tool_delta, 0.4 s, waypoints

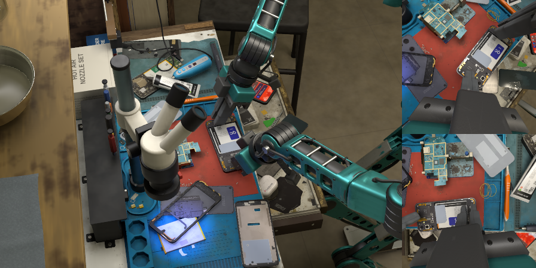R 17 1159 1003, -38 92 -13, -34 -1 94, 9. L 58 1166 872, -37 85 38, 72 0 69, 0. Camera 1192, -2 77 63, 100 2 0

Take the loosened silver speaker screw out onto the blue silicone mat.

R496500508501501500501 L498500502500499500500
